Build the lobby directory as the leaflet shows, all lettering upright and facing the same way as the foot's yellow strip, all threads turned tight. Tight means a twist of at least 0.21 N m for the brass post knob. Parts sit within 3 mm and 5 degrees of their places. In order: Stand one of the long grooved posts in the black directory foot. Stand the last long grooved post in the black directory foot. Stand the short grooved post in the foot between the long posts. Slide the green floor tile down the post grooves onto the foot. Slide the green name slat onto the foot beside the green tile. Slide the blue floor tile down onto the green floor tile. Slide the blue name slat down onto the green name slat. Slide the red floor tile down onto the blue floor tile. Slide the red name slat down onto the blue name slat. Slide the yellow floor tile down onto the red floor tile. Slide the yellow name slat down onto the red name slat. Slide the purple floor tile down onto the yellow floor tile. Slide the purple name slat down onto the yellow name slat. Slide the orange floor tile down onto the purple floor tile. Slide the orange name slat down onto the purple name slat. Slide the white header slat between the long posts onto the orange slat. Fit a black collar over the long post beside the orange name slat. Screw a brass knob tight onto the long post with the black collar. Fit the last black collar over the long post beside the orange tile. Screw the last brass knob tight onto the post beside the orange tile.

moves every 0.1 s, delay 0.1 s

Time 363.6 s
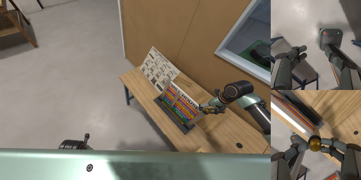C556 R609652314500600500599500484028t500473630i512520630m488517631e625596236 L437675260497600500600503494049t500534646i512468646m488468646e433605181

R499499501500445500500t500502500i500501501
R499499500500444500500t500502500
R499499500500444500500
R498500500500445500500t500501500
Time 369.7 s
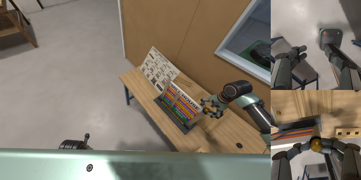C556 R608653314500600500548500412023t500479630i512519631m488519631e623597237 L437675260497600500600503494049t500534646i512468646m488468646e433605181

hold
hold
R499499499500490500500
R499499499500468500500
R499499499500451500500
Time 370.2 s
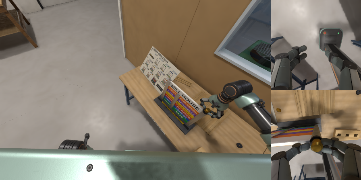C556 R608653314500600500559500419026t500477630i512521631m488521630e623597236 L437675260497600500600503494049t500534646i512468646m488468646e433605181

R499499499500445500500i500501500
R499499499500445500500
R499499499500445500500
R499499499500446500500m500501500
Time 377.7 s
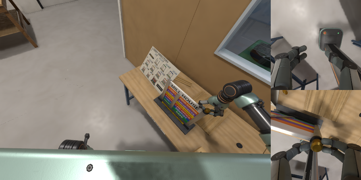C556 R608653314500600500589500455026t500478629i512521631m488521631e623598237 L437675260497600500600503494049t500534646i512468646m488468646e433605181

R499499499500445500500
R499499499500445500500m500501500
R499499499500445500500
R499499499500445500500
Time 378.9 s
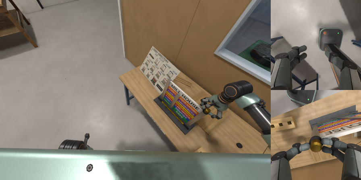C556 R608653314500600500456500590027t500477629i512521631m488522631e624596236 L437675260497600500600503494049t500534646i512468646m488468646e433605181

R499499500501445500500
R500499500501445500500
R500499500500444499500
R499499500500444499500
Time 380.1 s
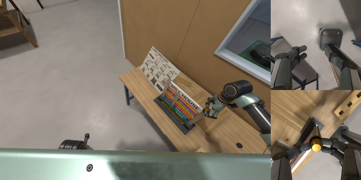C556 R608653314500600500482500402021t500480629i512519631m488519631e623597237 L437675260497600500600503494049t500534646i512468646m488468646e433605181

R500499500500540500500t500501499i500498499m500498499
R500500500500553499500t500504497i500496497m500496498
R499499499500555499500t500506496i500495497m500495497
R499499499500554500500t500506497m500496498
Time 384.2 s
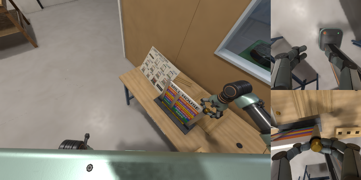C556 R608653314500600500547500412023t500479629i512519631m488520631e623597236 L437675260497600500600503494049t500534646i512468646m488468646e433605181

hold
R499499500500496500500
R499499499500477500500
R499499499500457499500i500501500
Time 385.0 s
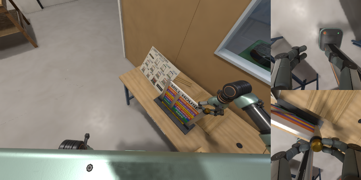C556 R608653314500600500594500467028t500477629i512522631m488521631e623598236 L437675260497600500600503494049t500534646i512468646m488468646e433605181

R499499499500446500500
R499499499500445500500
R500499499500446500500
R500499499500445500500
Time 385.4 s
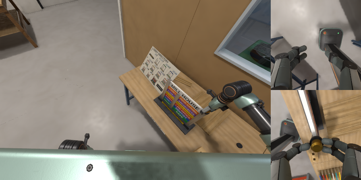C556 R608653314500600500588500548027t500478629i512522631m488521631e623597236 L437675260497600500600503494049t500534646i512468646m488468646e433605181

R500499499500445500500
R499499499500446500500
R499499500500446500500
R500499500500445500500
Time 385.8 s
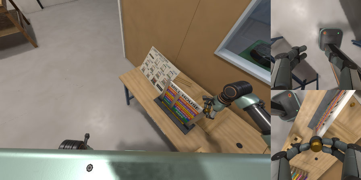C556 R608653314500600500524500597027t500478629i512522631m488521631e624597236 L437675260497600500600503494049t500534646i512468646m488468646e433605181

R500499500500445500500
R500499499500446500500
R499499500500447500500
R499499500500446500500
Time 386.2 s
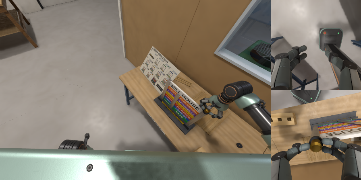C556 R608653314500600500444500583027t500478629i512522631m488521631e624596236 L437675260497600500600503494049t500534646i512468646m488468646e433605181

R499499500500445500500
R500499500500445500500
R500499500500445500500
R499499500500445499500t500504500i500495499m500496500
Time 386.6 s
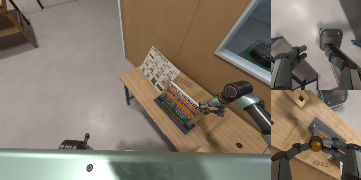C556 R608653314500600500404500526027t500478629i512522631m488521631e624596236 L437675260497600500600503494049t500534646i512468646m488468646e433605181

R498499500500446499500t500505500m500495500
R498499500500449500500i500495500m500495500
R499499500500468500500t500499500i500499500m500499500
R500499500500489500500t500505497i500495498m500496498
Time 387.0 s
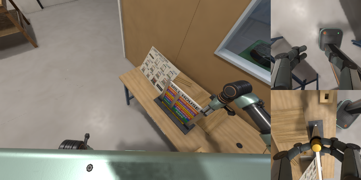C556 R608653314500600500420500440021t500480630i512519631m488518631e623597236 L437675260497600500600503494049t500534646i512468646m488468646e433605181

Rt500511493i500490495m500491495
R499499499t500512493i500490495
Rt500512494i500489495m500490495
R499498499501507500500
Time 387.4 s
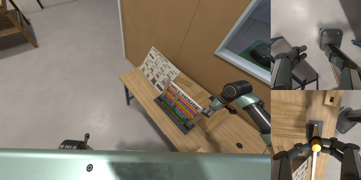C556 R608653314500600500426499432019t500481629i512518630m488517630e623597236 L437675260497600500600503494049t500534646i512468646m488468646e433605181

R499498500501525500500
R499499499500539500500m500489495
R499499499500545500500
R499498499500545499500t500513493i500488494m500488494
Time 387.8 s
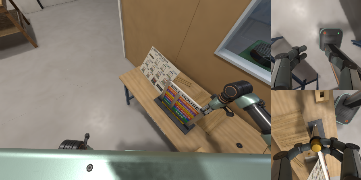C556 R608653314499600500405499468019t500481629i512518631m488517631e624597236 L437675260497600500600503494049t500534646i512468646m488468646e433605181

R499498499500545499500i500487494
R499499499500544500500t500515491i500486493m500486493
R499499499500545500500
R499498499500541500500
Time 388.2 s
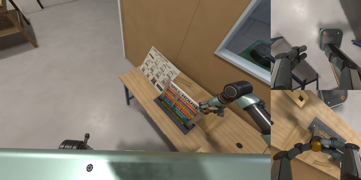C556 R608653314499600500407499536019t500482629i512518631m488517631e624596236 L437675259497600500600503494049t500534646i512468646m488468646e433605181

R499498499500530499500t500516490i500485492m500485492
R499499499500522499500
R499498499500519500500t500516491
R499498499500519500500
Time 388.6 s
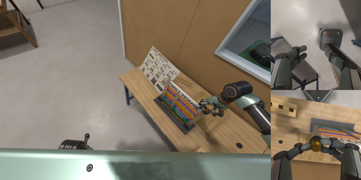C556 R608653314500600500430499572018t500482629i512518631m488517631e624596236 L437675260497600500600503494049t500534646i512468646m488468646e433605181

R499498499500519499500
R499498499499519499500
R499498499499519500500
R498498499500519500500
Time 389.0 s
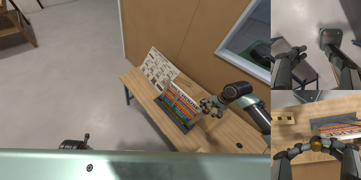C556 R608653314500600500454500589018t500482629i512518631m488517631e624596236 L437675260497600500600503494049t500534646i512468646m488468646e433605181

R498498499500519500500
R499498499500518500500
R499498499499518500500
R499498499499519499500
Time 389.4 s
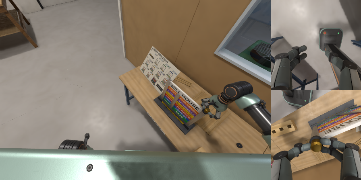C556 R608653314499600501478499597018t500482629i512518631m488517631e624596236 L437675260497600500600503494049t500534646i512468646m488468646e433605181

R498498499500519499500
R498498499500519500500
R499498499500519500500
R499498499499518500500
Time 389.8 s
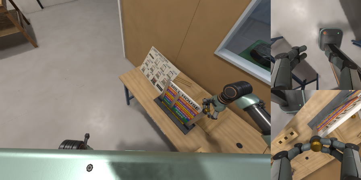C556 R608653314500600501510499599018t500482629i512518631m488517631e624596236 L437675260497600500600503494049t500534646i512468646m488468646e433605181

R498498499499518500500
R498498499500519500500
R498498499500519500500
R499498499499519500500
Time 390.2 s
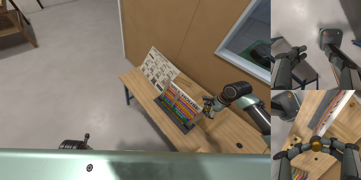C556 R608653314500600501538499593018t500482629i512518631m488517631e624596236 L437675259497600500600503494049t500534646i512468646m488468646e433605181

R499498499499519500500
R498498499500518500500
R498498499500518500500
R499498499500519500500
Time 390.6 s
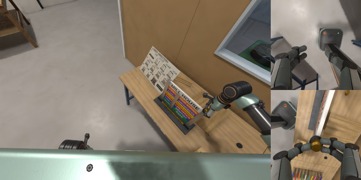C556 R608653314500600500562500578018t500482629i512518631m488517631e623597236 L437675259497600500600503494049t500534646i512468646m488468646e433605181

R499498500500519500500
R498498500500519501500
R498498499500519501500
R498498499499519500500
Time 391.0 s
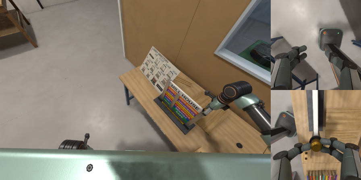C556 R608653314500600501582500557018t500482629i512518631m488517631e623597236 L437675260497600500600503494049t500534646i512468646m488468646e433605181

R498498500499519500500
R499498500500519500500
R499498499500518500500
R498498499500518501500
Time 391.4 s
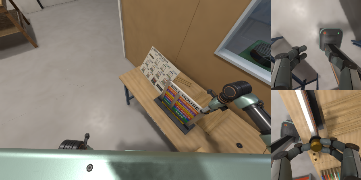C556 R608653314500600500595499531018t500482629i512518631m488517631e623597236 L437675259497600500600503494049t500534646i512468646m488468646e433605181

R498498500500519501500
R499498500500519500500
R499498500500519500500
R498498499500518500500
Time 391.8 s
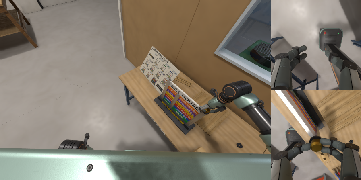C556 R608653314500600500600500504019t500482629i512517631m488517631e623597236 L437675260497600500600503494049t500534646i512468646m488468646e433605181

R498498499500513501500
R498498499500508501500
R499498500500507500500
R499499499500498500500
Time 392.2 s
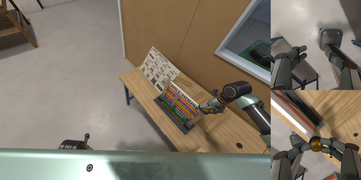C556 R608653314500600500599500488019t500481629i512517631m488518631e623597236 L437675259497600500600503494049t500534646i512468646m488468646e433605181

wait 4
Rt500508496i500492496m500492496
Rt500501500i500499500m500499500
R498498500t500498500i500501500m500501500
Rt500497500i500503500m500503500
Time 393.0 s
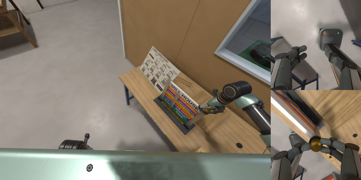C556 R608653314500600500600500490019t500481629i512518631m488517631e623597236 L437675260497600500600503494049t500534646i512468646m488468646e433605181

Rt500496500i500504500m500504500
Rt500492499i500508499m500509499
Rt500489500i500512500m500512500
Rt500491500i500509500m500509500
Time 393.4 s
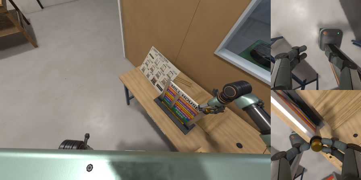C556 R608653314500600500599500490028t500476629i512522631m488522631e623597236 L437675260497600500600503494049t500534646i512468646m488468646e433605181

Ri500506500
hold
hold
hold
R499498499
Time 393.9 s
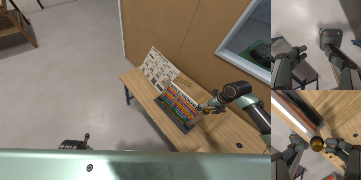C556 R608653314500600500599500490046t500467629i512531631m488530631e623597236 L437675260497600500600503494049t500534646i512468646m488468646e433605181

R499496499
R500487500
R502474500500499500500
R514473505500497500500
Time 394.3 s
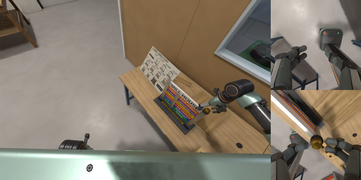C556 R608649314500600500600500490046t500467629i512531631m488531631e625595236 L437675260497600500600503494049t500534646i512468646m488468646e433605181

R533486514500493500500
R546500518500489500500
R549513515500487500500
R543527507500486500500
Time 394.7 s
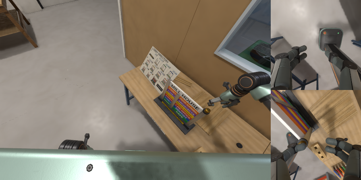C556 R621644319500600500600500500046t500467629i512531631m488531631e630587240 L437675260497600500600503494049t500534646i512468646m488468646e433605181

R531539497500486499500
R522548487501486499500
R511549480501486499500
R504549475500486499500
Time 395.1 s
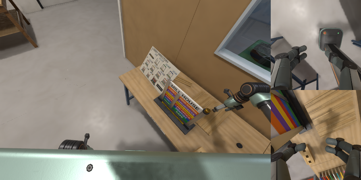C556 R636661319499600500598501521046t500467629i512531631m488531631e626593240 L437675259497600500600503494049t500534646i512468646m488468646e433605181

R499548472500486499500
R496548470501486499500
R495548469501486500500
R495548469500485500500
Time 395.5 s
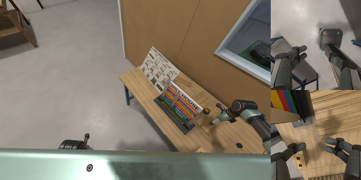C556 R636685305500600500590500544046t500467629i512531631m488531631e622599233 L437675260497600500600503494049t500534646i512468646m488468646e433605181

R495547470500485499500
R495547470500486499500
R495546470500486500500
R495542473500487500500
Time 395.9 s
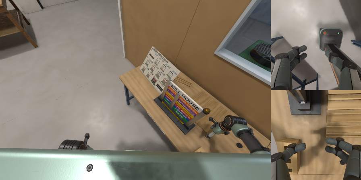C556 R635704294500600500580500560046t500467629i512531631m488531631e614607228 L437675260497600500600503494049t500534646i512468646m488468646e433605181

R496535478500489499500
R497524484500492499500
R498510493
R499501499
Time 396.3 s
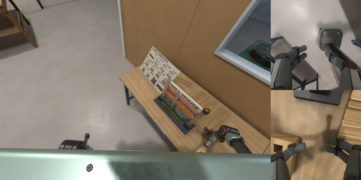C556 R633720284500600500568500573046t500467629i512531631m488531631e607613227 L437675260497600500600503494049t500534646i512468646m488468646e433605181

hold
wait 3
R501499500
hold
R500499501
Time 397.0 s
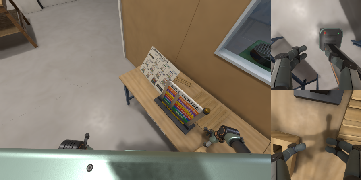C556 R634720284500600500568500573046t500467629i512531631m488531631e607613227 L437675260497600500600503494049t500534646i512468646m488468646e433605181

hold
hold
B500499500
B503494497
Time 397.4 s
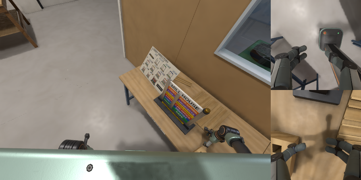C556 R634720284500600500568500573046t500467629i512531631m488531631e607613227 L437675260497600500600503494049t500534646i512468646m488468646e433605181

B508484491
B514472484
R503502501500500501500 B520460478
R505504502 B524452474
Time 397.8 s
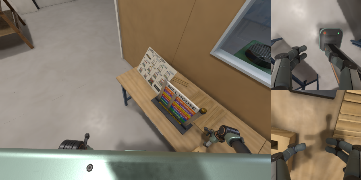C556 R635719285501600500568499573046t500467629i512531631m488531631e610613229 L438675260498600500600502494049t500534646i512468646m488468646e436605183

B525447471
B527444469
B527445470
B525448471
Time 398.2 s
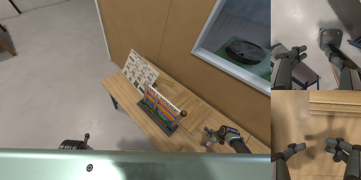C556 R634720284500600500568500573046t500467629i512531631m488531631e610613227 L437675259497600500600503494049t500534646i512468646m488468646e435605183

B522453474
B519459477
B515470483
B510481489
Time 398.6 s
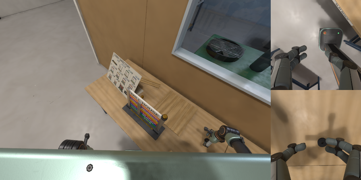C556 R633721284500600500568500573046t500467629i512531631m488531631e606613226 L436675259497600500600503494049t500534646i512468646m488468646e432605181

B504492495
hold
hold
hold
